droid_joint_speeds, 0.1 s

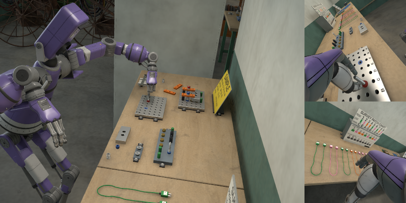R joints 139 93 -72 124 -98 101 -132, 375 -406 318, 0 0 -100, 92 -38 0, 96, tips 15 -12 123, 21 106 124, 4 106 125, -13 107 122. L joints 128 78 -116 66 136 -76 -91, 448 482 84, -1 0 -100, -36 93 1, 11, tips 15 -28 125, 16 -66 126, 7 -44 74, -10 -40 66. Torso joints 427. Base. Camera 939 -1139 954, -24 84 -48, 95 31 7

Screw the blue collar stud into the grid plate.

[0.00, 0.00, 0.00, -0.01, 0.00, -0.01, 0.00, 0.00, 0.000, 0.000, 0.000, 0.000, 0.000, 0.000, 0.000, 0.000, 0.000, 0.000, 0.000, 0.000, 0.21, 0.12, 0.17, 0.23, -0.27, -0.08, 0.53, 0.88, 0.000, 0.000, 0.000, 0.000, 0.000, 0.000, 0.000, 0.000, 0.000, 0.000, 0.000, 0.000, 0.000, 0.000, 0.000, 0.00]
